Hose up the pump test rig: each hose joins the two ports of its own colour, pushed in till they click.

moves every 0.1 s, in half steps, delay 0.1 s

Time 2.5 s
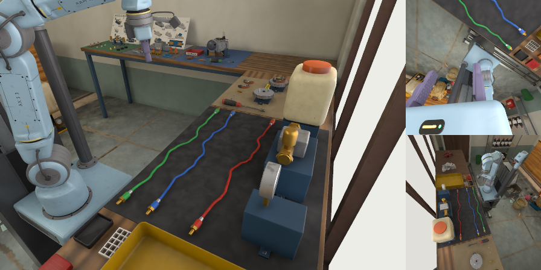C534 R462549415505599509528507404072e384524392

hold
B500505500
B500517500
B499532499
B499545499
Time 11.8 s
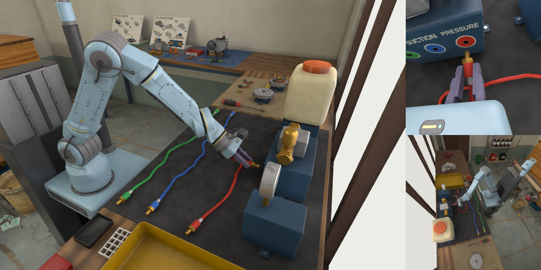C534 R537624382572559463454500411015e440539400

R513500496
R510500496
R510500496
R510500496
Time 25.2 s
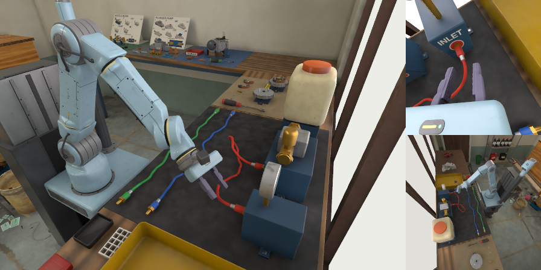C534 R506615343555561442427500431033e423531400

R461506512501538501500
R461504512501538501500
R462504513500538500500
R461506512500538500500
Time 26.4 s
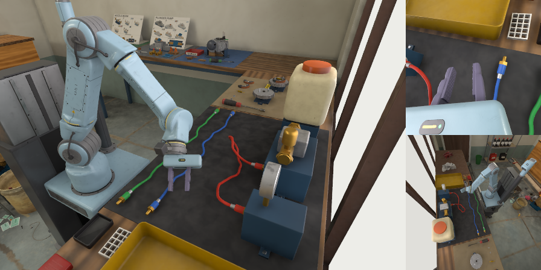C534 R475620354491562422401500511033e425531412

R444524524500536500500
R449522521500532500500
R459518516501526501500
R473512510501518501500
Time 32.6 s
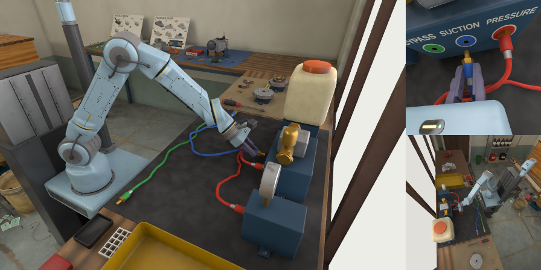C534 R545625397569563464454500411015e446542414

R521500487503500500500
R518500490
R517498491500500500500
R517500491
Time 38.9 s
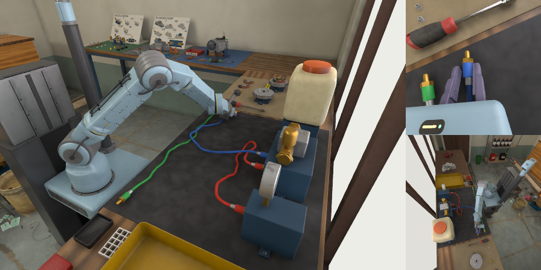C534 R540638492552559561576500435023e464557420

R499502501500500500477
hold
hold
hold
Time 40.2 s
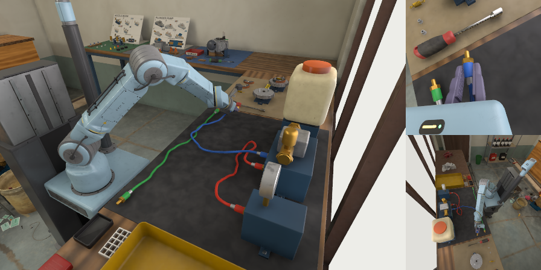C534 R543628490558561554568500427016e459553421

R531460474493536510500
R531474474492536511500
R528478474493536513500
R529482475493536513500
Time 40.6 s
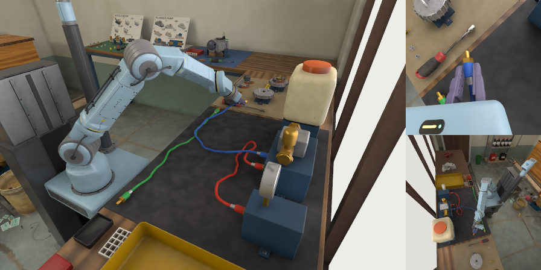C534 R550618484566567535546500411016e456550424

R532484472495538511500
R531486474497538509500
R532492472500538506500
R535500470500538500500
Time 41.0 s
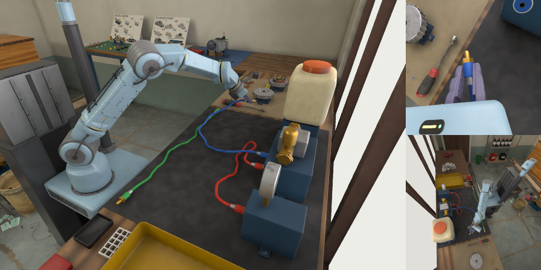C534 R557614478567574511516500401016e458553431

R536504471499538496500
R535512472498536490500
R535520472498534484500
R536524471497534480500
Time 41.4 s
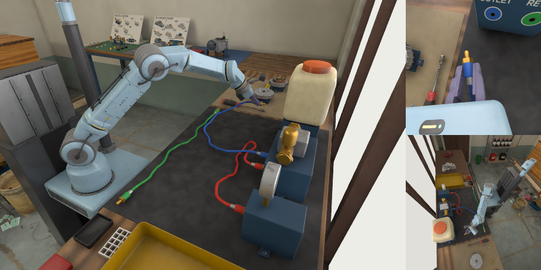C534 R564616472570572494491500400016e459556438

R538526472495532479500
R540528469494532483500
R543526467496532487500
R538524472498524493500
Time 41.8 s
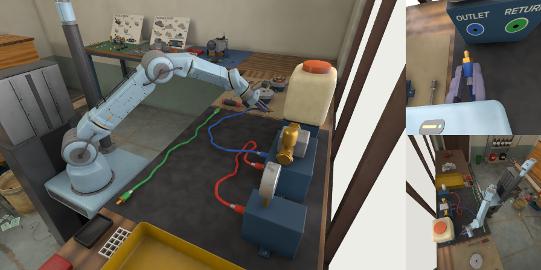C534 R572620466575561474467500406016e463564448

R526516481499516496500
R515508490499508499500
hold
hold
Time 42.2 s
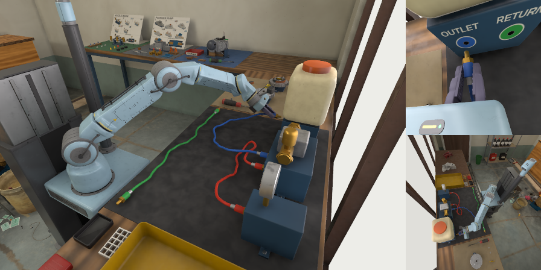C534 R578624461573558463454500411016e468573451

hold
hold
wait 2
R508502494
R517502488
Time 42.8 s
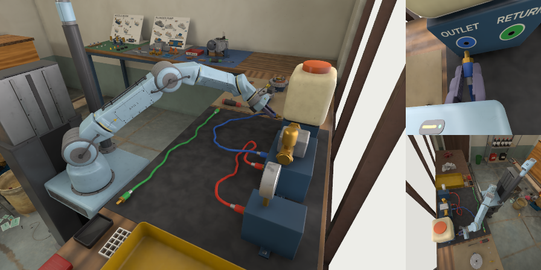C534 R578624461573558463455500411016e468573451

R520502488
R517500491
R517500491500502500500
R518500490
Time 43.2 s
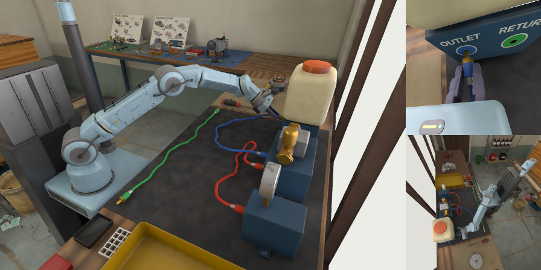C534 R582625459573558463454500411016e470576449

R518500490
R520500488
R518500490
R522502488
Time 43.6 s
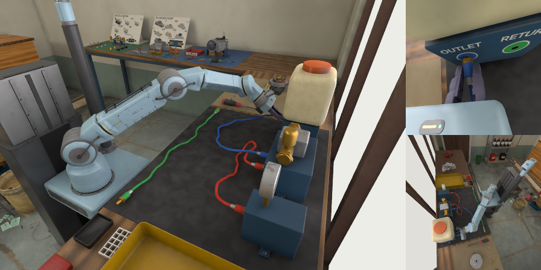C534 R584624458572559463454500411016e473580448

R524502487
R522502488
R522502488
hold
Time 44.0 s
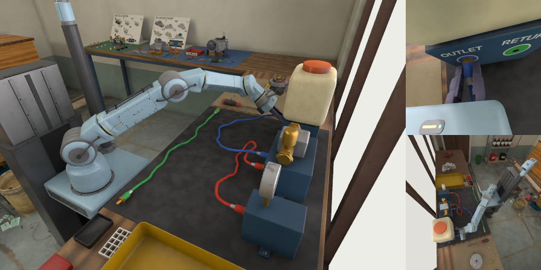C534 R585624457572559463454500411016e474582448

R517502491
R508502494
R503502497
R499502499
R497502500
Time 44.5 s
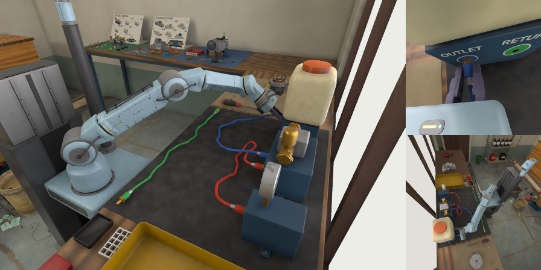C534 R585624457572559463454500411016e474581448

hold
hold
R500500500500500500517
R499496501
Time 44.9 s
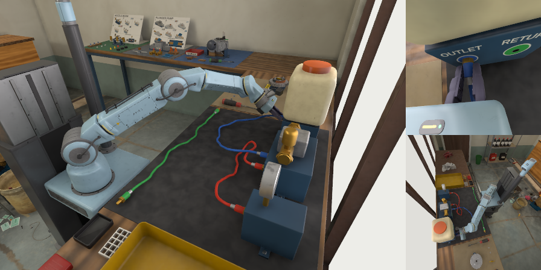C534 R585624457572558463454500411016e473580448

R486480506
R469460509
R443450498499508499500e449430512
R423456482497516497500
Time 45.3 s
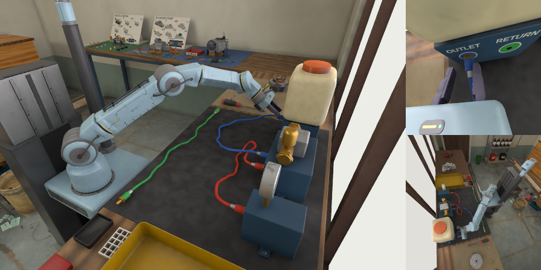C534 R579618458572558461452500412033e467571449

R410474464497522494500
R406492445496528493500
R407502441494530494500
R403504440493532493500
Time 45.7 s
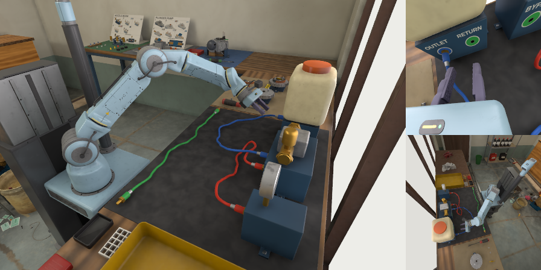C534 R561614449567553449439500421033e456559451

R404502438493532493500
R405502440493532493500
R404502438493532496500
R404502441493532496500
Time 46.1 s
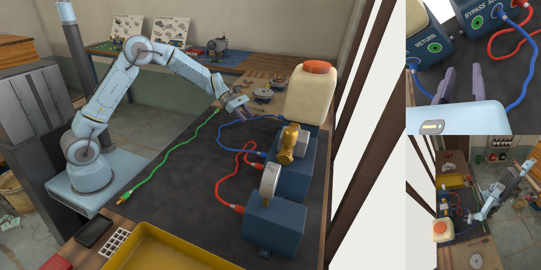C534 R540614436556547432423501437033e445550454

R405504440494532497500
R404504438494534497500
R404504438496534499500
R403504440497532500500
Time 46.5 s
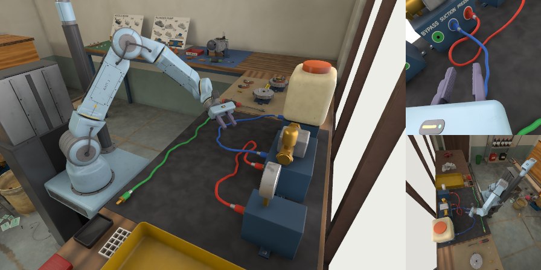C534 R520615424540543419410501456033e436544454

R403502437499532501500
R405504437500534503500
R405506437503534503500
R407504435504534501500
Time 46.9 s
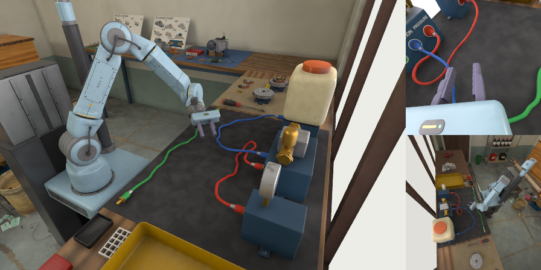C534 R499616410519543412402500479033e429539451

R408504434507534501500
R408506434510534501500
R408506434513534501500
R410504435514534500500
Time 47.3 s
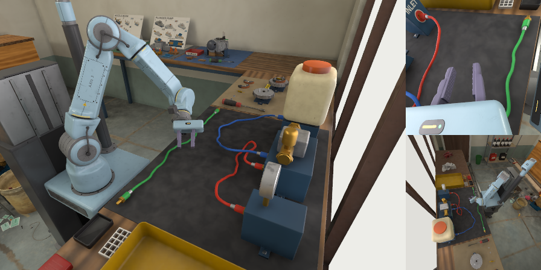C534 R479617396497549413400500503033e424534444

R410506435513532498500
R410508435513532498500
R410514438513534498500
R413520441511532497500
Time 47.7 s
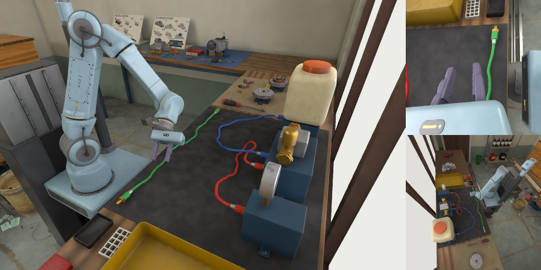C534 R456619381475558423405500530033e415528431

R415526444508530497500
R424530449506526497500
R441526463504520499500
R461518477503514500500
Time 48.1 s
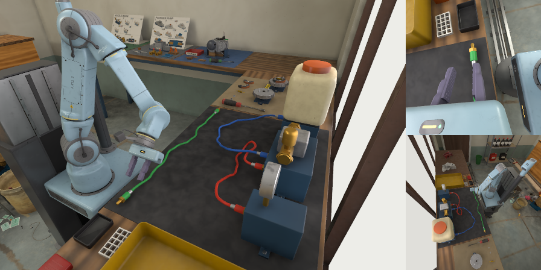C534 R441624371463563431412500547033e414527426

R483508489
hold
R500500500
hold
hold
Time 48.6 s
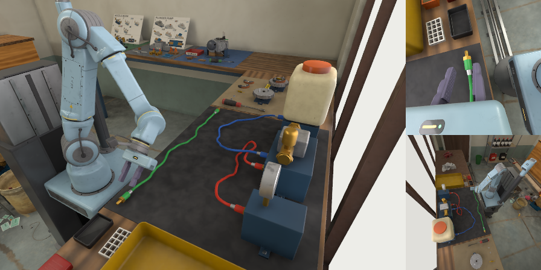C534 R438626369460563433414500551033e415528425

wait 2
R497520489500502500497
R494540477500504500494
R497548477
R497542483500502500496
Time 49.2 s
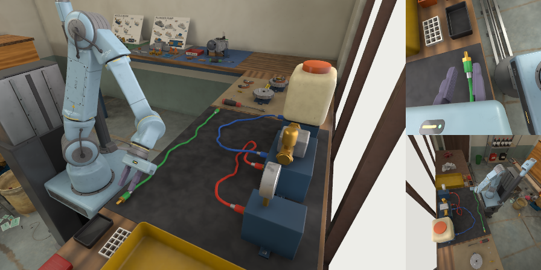C534 R437630367459563434415499552027e421530426

R501528490
R503514494
hold
hold
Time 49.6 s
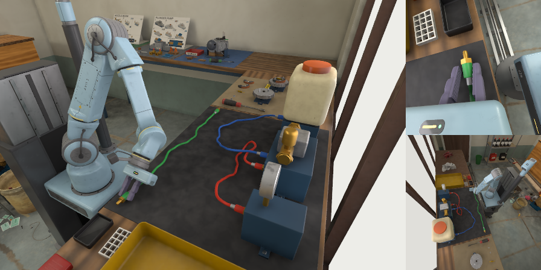C534 R437636364459563434415499553023e431534428

R501500501499500499477
hold
R501500499
hold
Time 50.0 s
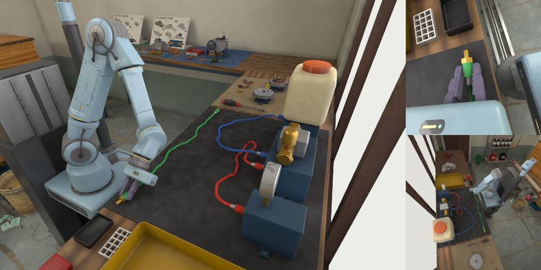C534 R437637365459563434415500553017e431534428

hold
hold
hold
hold
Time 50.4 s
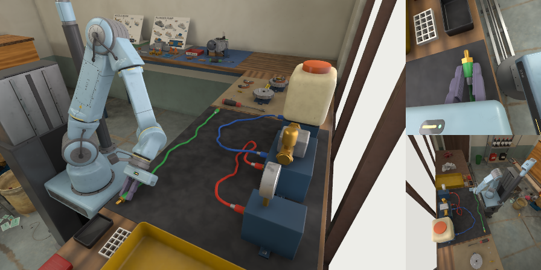C534 R437637364459563434415500553016e431534428

R507476504500496500500
R516448507500492500500
R523424511501488499500
R534412513503484500500
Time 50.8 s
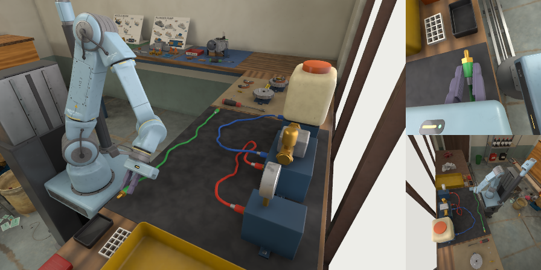C534 R440629365462563432413500549016e424531427

R546414519503476500500
R557426524504468499500
R561452528504466499500
R561472528507464498500
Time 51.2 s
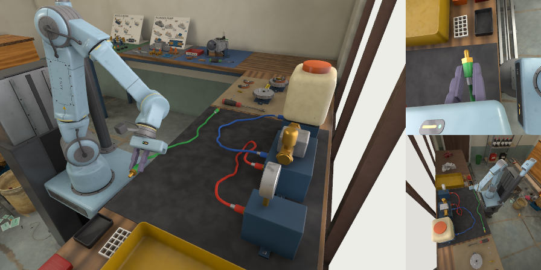C534 R452612370479566428404500528016e402524418

R561484526507464498500
R560486527507464498500
R560488527508464500500
R561488528508462500500
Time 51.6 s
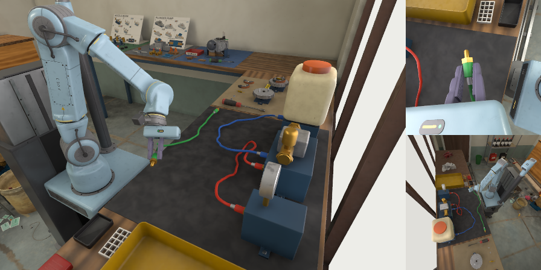C534 R463609375496570428400500505016e401524418

R559486529508462500500
R559486529508464500500
R559488529508464500500
R560488530509464503500
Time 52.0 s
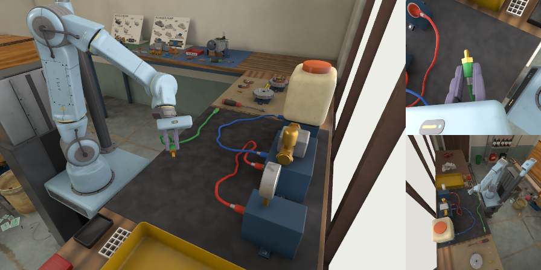C534 R478606382517575436403500474016e400524418

R561488531509464503500
R564492531507464501500
R570496534504462501500
R577500538501462501500
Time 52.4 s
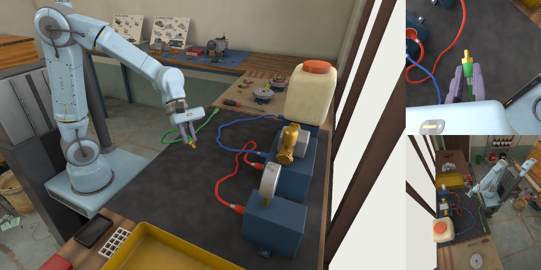C534 R490604388530578445412500452016e403525420

R587506542499464499500
R594514543497466497500
R596522542494470494500
R596528542493476490500
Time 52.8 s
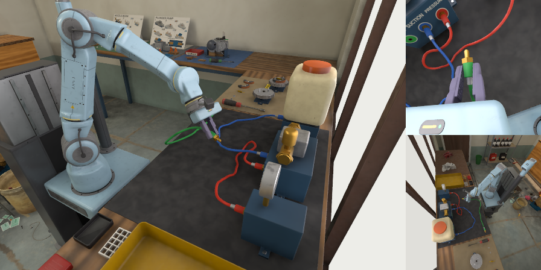C534 R510606397544577454428500431016e414527426

R596536542491480489500e576538554
R597542541490484487500
R594542541490484485500
R590542536491484486500
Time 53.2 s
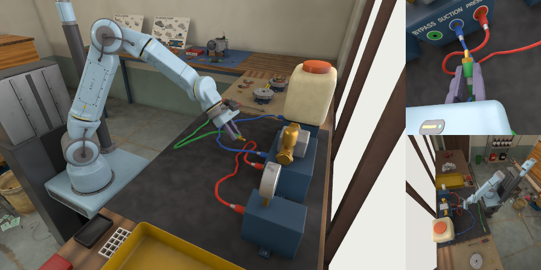C534 R531614405556570456438500421016e430535436

R587542528494482489500
R581542520494480492500
R560532510497482494500
R540524505500486497500
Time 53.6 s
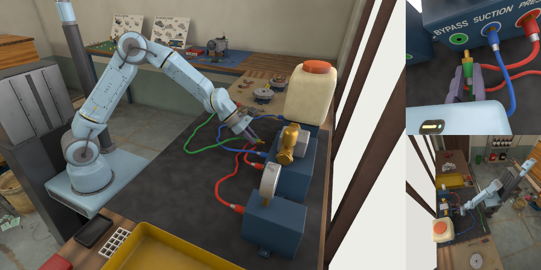C534 R549623411567563461450500413016e445547445

R518510498
R506504500500498500500
hold
hold
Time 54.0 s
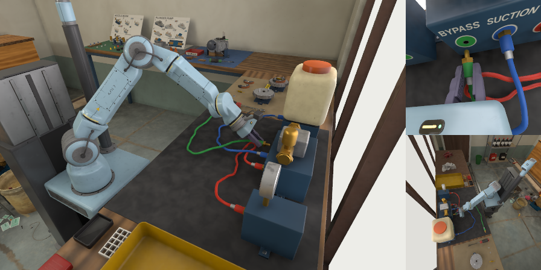C534 R552625411569563464454500411016e449550445

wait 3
R506498494
R514498488
R518498487
R517500491
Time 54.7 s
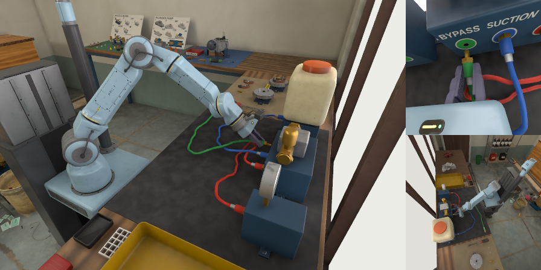C534 R554625410569563464454500411016e450550444

R517500491
R517500491
R517498491
R520500488
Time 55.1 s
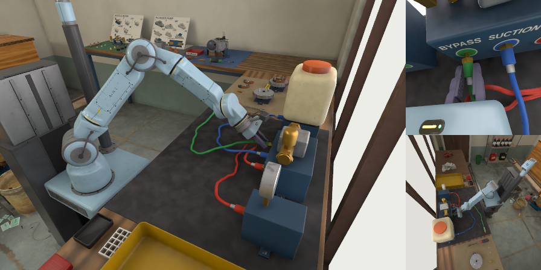C534 R557625408569563464454500411016e453551439

R518500490
R522500488
R522500488
R520500488
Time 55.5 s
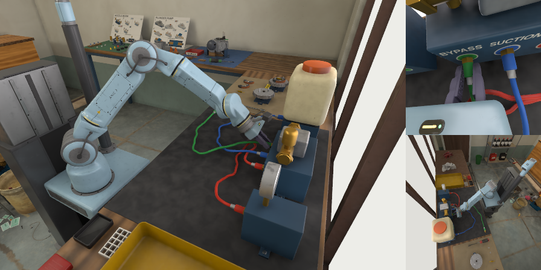C534 R559625407568564465454500411016e454551437

R522500488
hold
R517500491
R508500494
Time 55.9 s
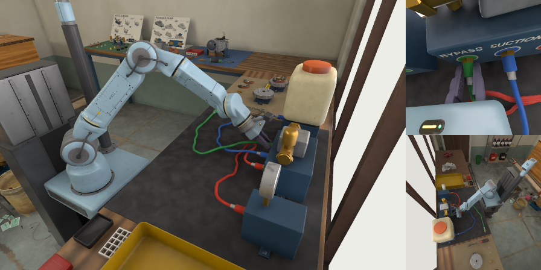C534 R559625407568565465454500411016e455551435

R503500497
R499500499499502496500
R497500500
hold
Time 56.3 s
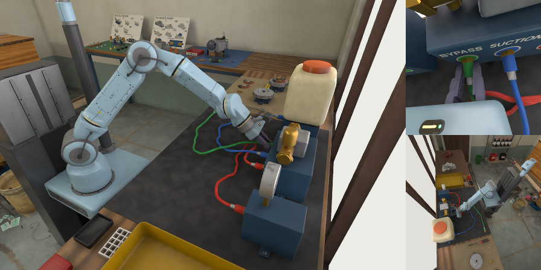C534 R559625407569563465454500411016e454551438

hold
R499500501500500500517
R497496503
R486480506
